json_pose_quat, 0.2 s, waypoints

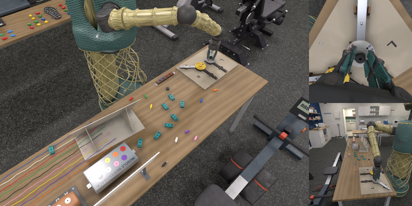R 815 36 62, -1 0 -100, 98 -21 -1, 33. Base. Camera 605 -1424 1232, -11 60 -79, 98 19 0
{"arm": {"position": [0.815, 0.036, 0.062], "rotation": [0.001, -0.779, -0.627, 0.003], "gripper": 0.033}, "base": [0.000, 0.000, 0.000]}

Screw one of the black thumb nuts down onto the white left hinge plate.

{"arm": {"rotation": [0.004, -0.618, -0.786, 0.001]}}
